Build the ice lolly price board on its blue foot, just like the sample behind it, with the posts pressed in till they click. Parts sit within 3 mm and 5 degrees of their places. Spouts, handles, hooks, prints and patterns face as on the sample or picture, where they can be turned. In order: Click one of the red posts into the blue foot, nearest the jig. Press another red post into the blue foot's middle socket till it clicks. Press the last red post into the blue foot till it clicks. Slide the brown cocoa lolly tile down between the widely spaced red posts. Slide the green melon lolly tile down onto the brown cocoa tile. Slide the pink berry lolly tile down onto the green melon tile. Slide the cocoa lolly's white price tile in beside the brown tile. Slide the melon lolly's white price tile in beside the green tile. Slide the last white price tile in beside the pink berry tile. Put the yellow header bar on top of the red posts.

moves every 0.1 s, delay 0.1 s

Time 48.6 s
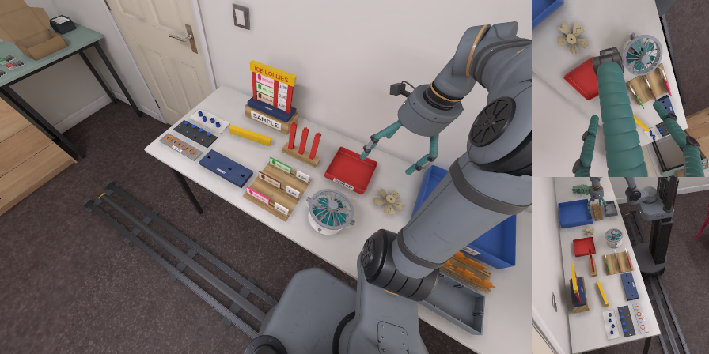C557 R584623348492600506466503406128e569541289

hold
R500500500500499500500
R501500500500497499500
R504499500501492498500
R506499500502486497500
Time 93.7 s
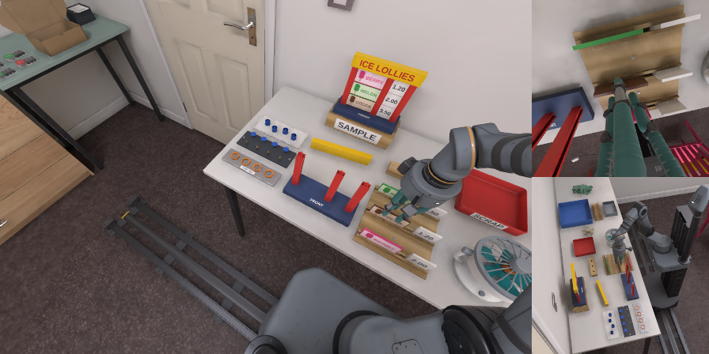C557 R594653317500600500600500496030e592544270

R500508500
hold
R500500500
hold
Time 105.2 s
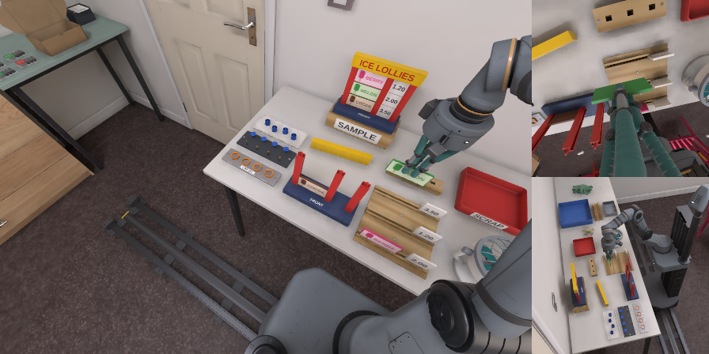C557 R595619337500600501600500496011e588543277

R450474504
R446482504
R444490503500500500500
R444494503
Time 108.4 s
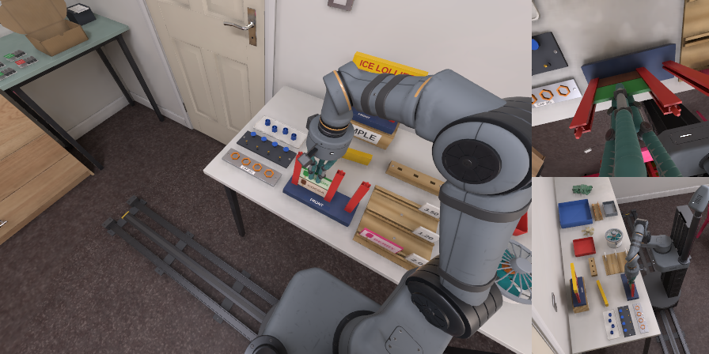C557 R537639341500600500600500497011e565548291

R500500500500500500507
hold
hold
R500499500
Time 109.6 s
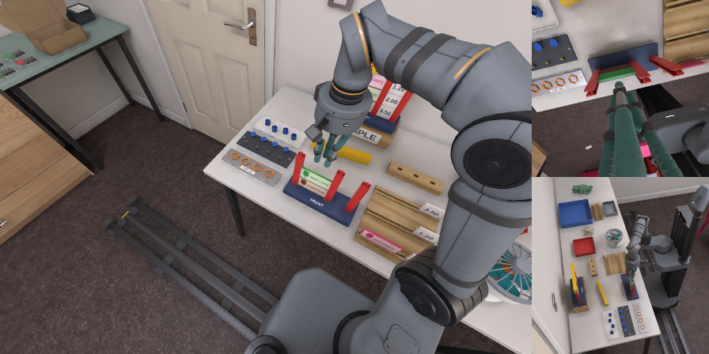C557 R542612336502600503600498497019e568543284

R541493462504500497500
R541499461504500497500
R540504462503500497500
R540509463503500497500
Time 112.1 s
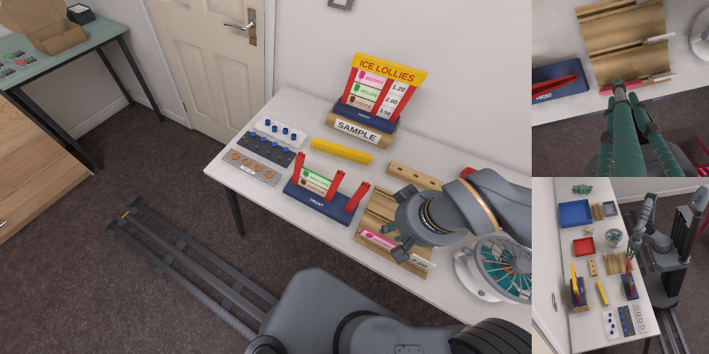C557 R582641299512598519599489495030e590539237

R499519499488500507500
R498525499486500509500
R499526499489500507500
R500522499495500504500
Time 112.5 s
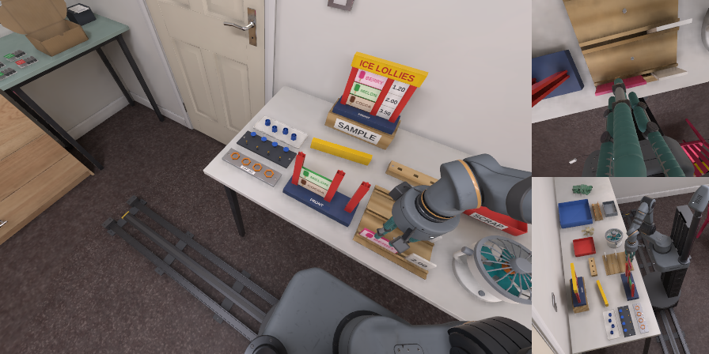C557 R582650298501600501600499496030e588540251

R500516499
R500512499500500500479
R500507500
hold
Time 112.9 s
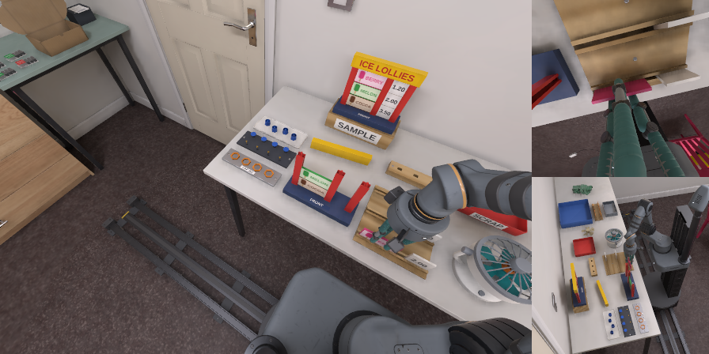C557 R582656298500600499600500496023e588542256

R500500500
hold
hold
hold
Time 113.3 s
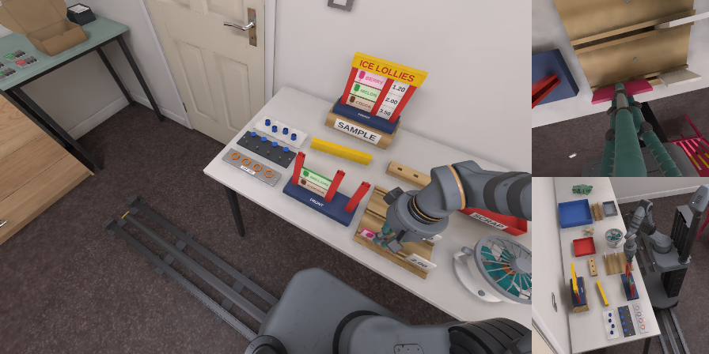C557 R582656298500600500600500496012e588542256

R500500501501500500496
hold
hold
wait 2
R500494501
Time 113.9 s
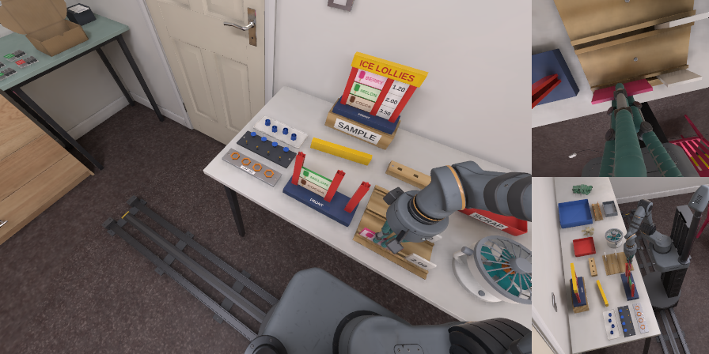C557 R582656298500600500600500496011e588542255

R500486501
R500474501
R499463501
R496454503
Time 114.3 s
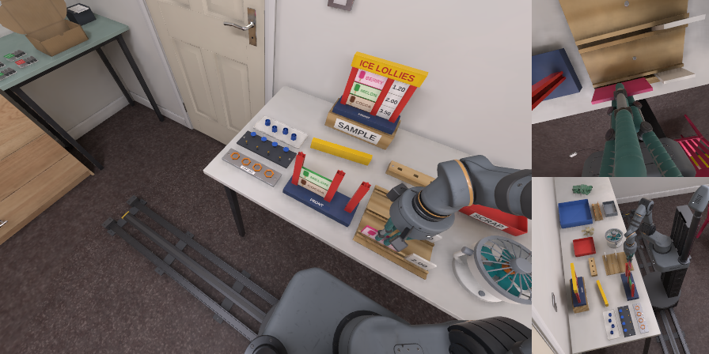C557 R582645299500600501600500496011e589540248

R493450506
R488451511
R483454516
R477458522
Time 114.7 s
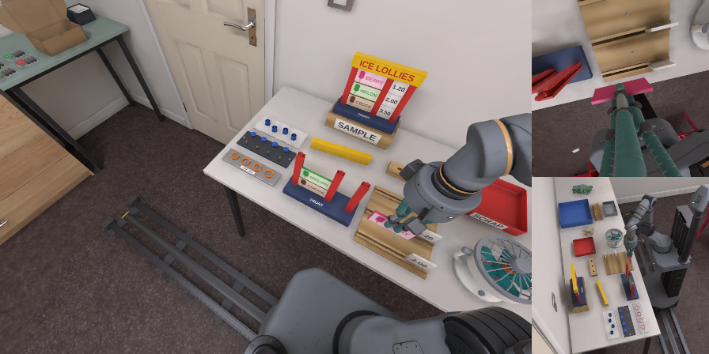C557 R577624303500600501600500496011e589539246

R472464526
R467472530
R464479533
R462486536
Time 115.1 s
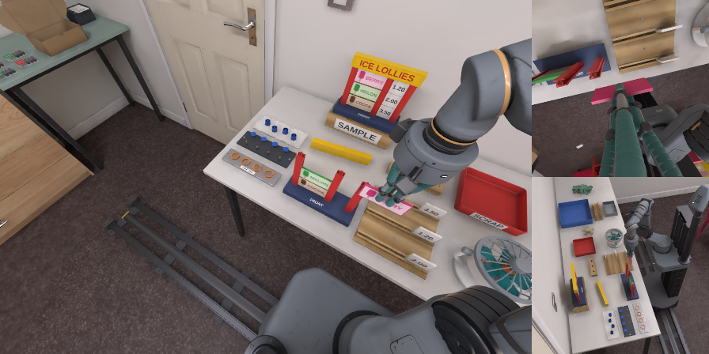C557 R566612313500600500600500496011e584540260

R461491537
R461496537
R461499537
R463501534
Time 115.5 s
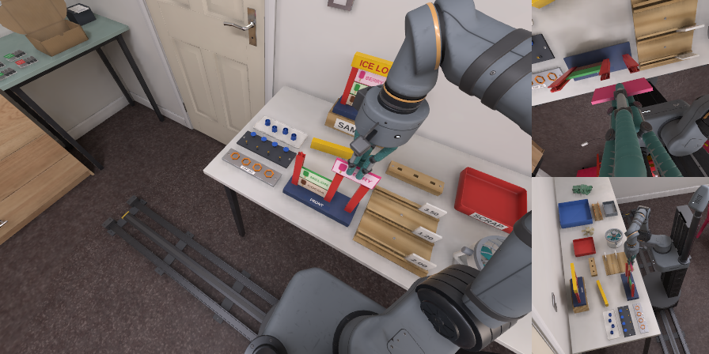C557 R549609329500600500600500497011e573543279

R468501530
R478500521
R487500513
R494500506
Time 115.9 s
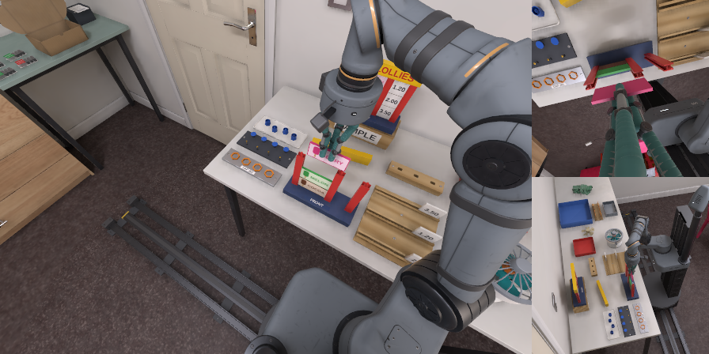C557 R538609340500600500600500497011e565545289

hold
hold
hold
hold
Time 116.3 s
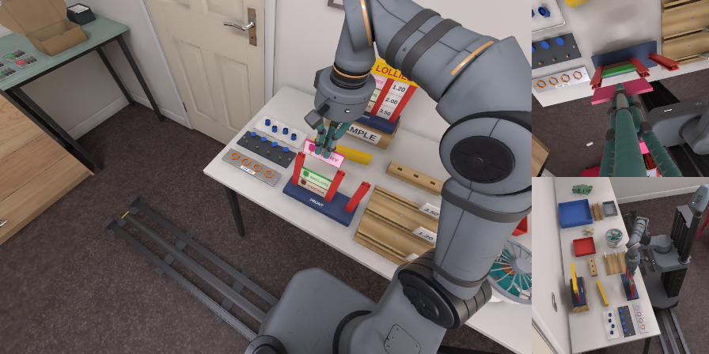C557 R536609341500600500600500497011e565546290

hold
hold
R500500499
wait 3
R501504500
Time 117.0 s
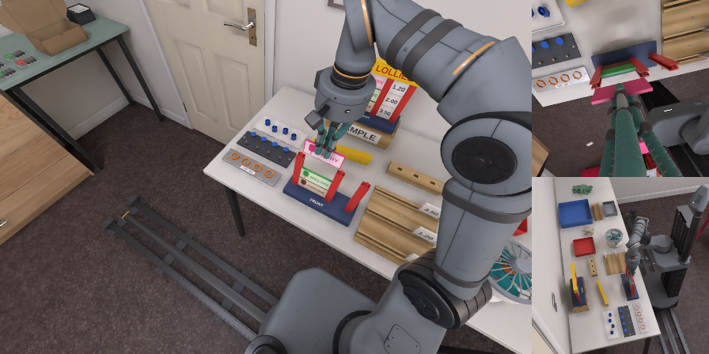C557 R536609340500600500600500497011e565546289

R502510500
R501513500499500499500e501506501
R500515500
R500518500500500500500
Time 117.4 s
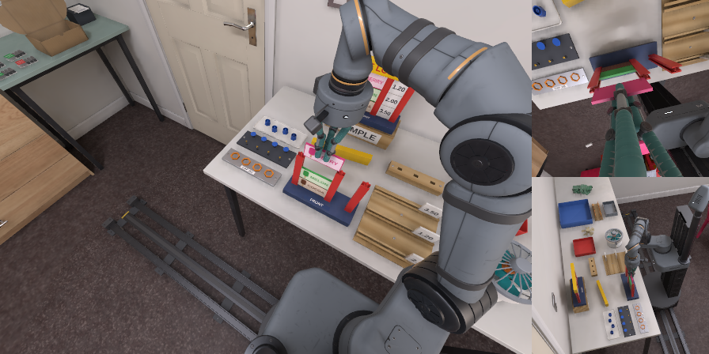C557 R537614340501600499600499497011e565547290

R500520500
R500522500
R500522500
R500517500
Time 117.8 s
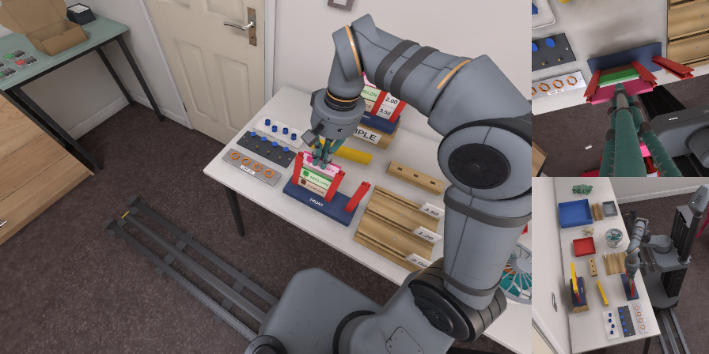C557 R537624340501600499600499497011e566548290

R500510500
R500504500
R500502500
hold
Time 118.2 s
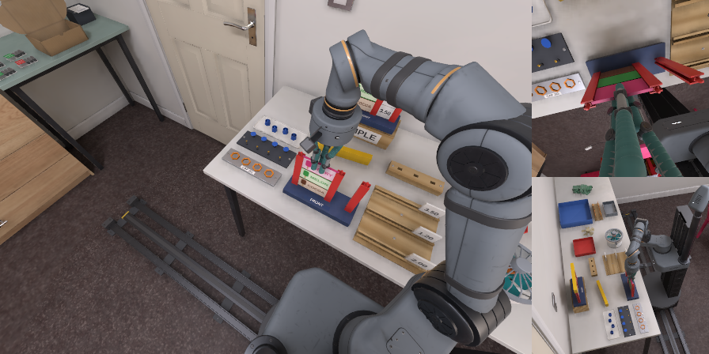C557 R537626341501600500600499497011e566549290

hold
R500500500500500500510
R500500500500500500507
hold
hold
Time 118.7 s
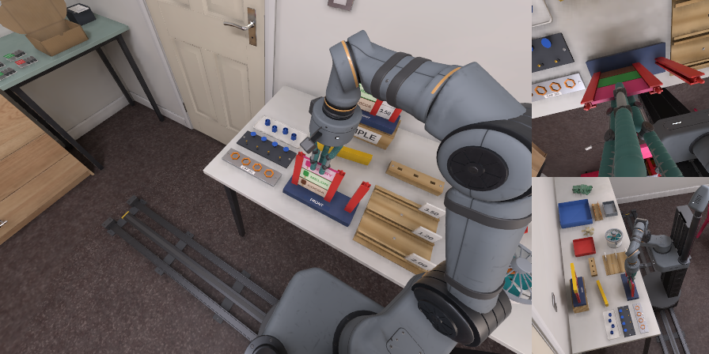C557 R537626341501600500600499497018e566549289

R500499500
R500493500
R501485500
R502472500501500499500
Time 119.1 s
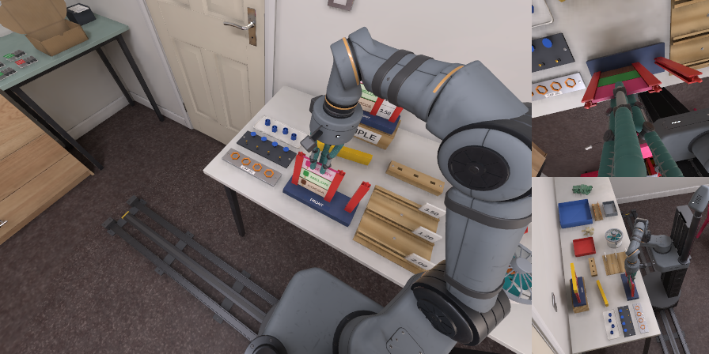C557 R537622340501600500600499497018e566548289

R507463499502500499511
R525470495503500498500
R544485491504500497500
R555498489505500496500
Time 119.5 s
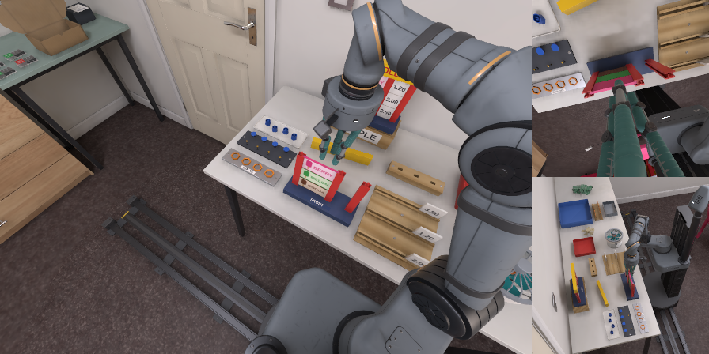C557 R547612339503600505600497497030e571544283

R556505488505500496500
R554511489505500496500
R553514489505500496500
R553517489505500496500
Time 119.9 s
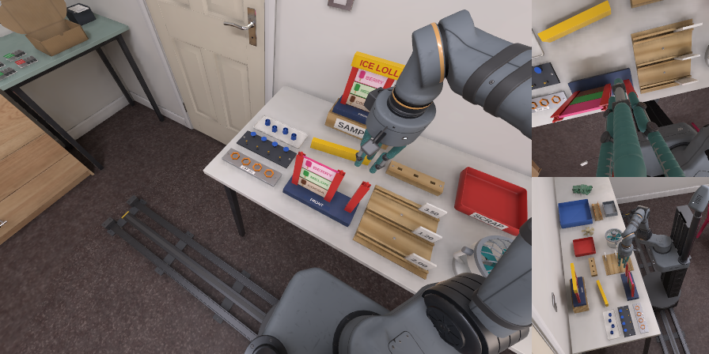C557 R571616334508599513600492496030e582541268

R552519489506500496500
R551520490506500497500
R551520490505500497500
R552520490505500496500
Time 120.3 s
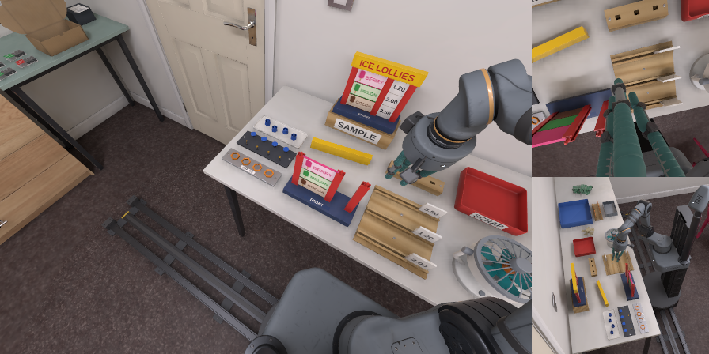C557 R596626329514597522599487495030e589540257

R551521490506500496500
R551521489506500497500
R551520489505500497500
R548518491505501496500
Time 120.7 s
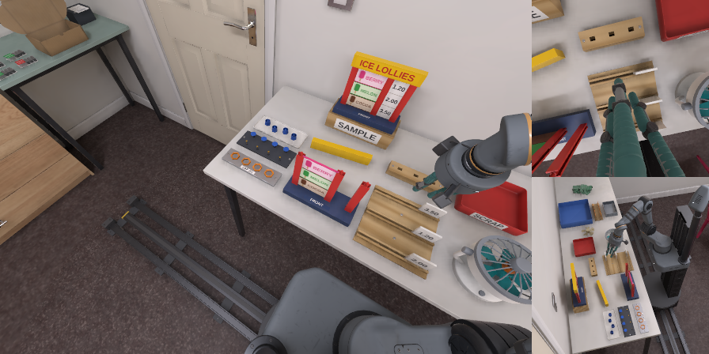C557 R618635325518594530598483494030e593541250

R542517492505501496500
R531512494504500497500e509506495
R519507496
R508503498
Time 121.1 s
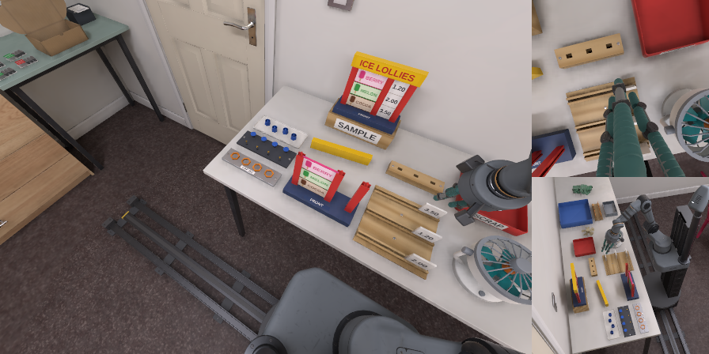C557 R629639323521592534598480493030e597543249

R502501501
hold
R500499500501500500500
hold
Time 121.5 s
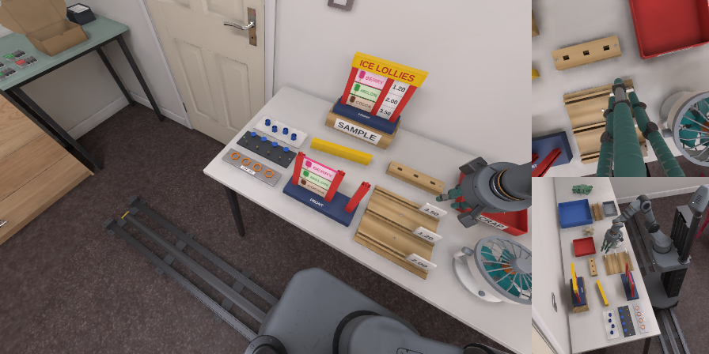C557 R630639323521592534598480493030e598543248

hold
R500505500495500503500
R500510499490500506500
R500515500486500508500
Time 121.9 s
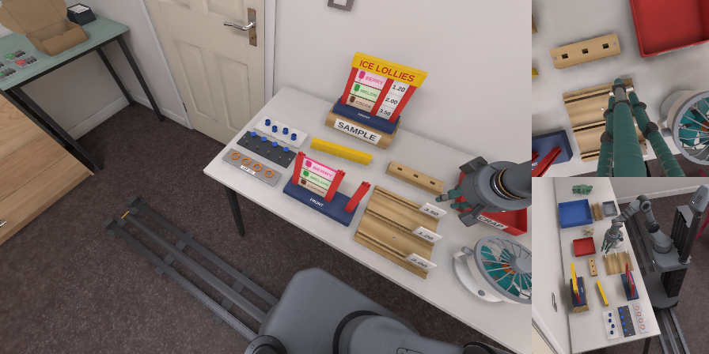C557 R630641322517594528599484494030e599544253

R499517499484500510500
R498517498483500511500
R499517498484500510500
R500518499489501506500
